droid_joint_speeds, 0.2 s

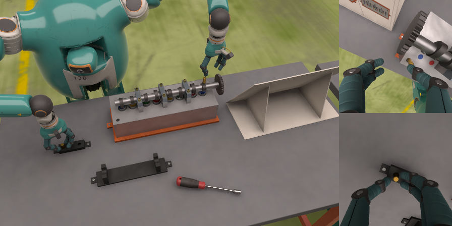R joints 88 69 -87 129 83 -73 -25, 345 -187 36, 0 0 -100, -27 96 0, 19, tips 0 -19 145, 12 18 146, -12 18 147. L joints 61 120 -59 122 -71 73 -54, 305 459 151, 0 0 -100, 26 -96 0, 50, tips 0 34 146, 12 -33 146, -12 -33 147. Torso joints 471. Base. Camera 1065 -41 991, -58 23 -78, 39 92 -1

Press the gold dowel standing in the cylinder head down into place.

[0.00, 0.00, 0.00, 0.00, 0.00, 0.00, 0.00, 0.84, 0.000, 0.000, 0.000, 0.000, 0.000, 0.000, 0.000, 0.000, 0.000, -0.01, -0.01, -0.01, 0.00, -0.01, -0.01, 0.00, 0.60, 0.000, 0.000, 0.000, 0.000, 0.000, 0.000, 0.000, 0.000, 0.000, 0.000, 0.000, 0.000, 0.00]
